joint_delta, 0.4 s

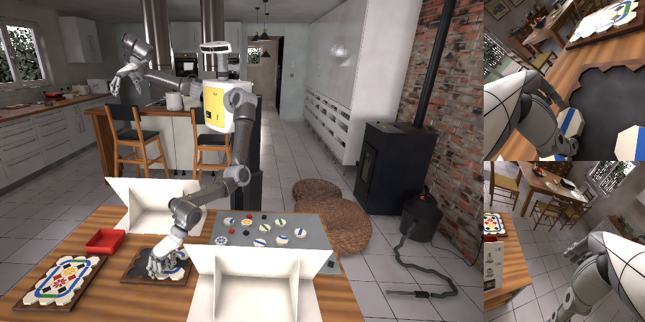R joints 95 59 -48 107 -101 102 -115, 549 -119 1444, 0 0 -100, 100 0 0, 104, tips 9 -10 133, 25 112 135, 7 113 135, -11 113 131. L joints 21 26 8 67 23 -51 -2, 684 534 881, 7 2 -100, -99 -15 -7, 37, tips 13 -14 134, 16 -87 135, 7 -47 74, -11 -46 66. Torso joints 915. Base. Camera 893 1291 1609, -56 -74 -37, -80 60 1

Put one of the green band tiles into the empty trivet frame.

L490505505544498466511499t500500500m500500506r500502505 B500500500
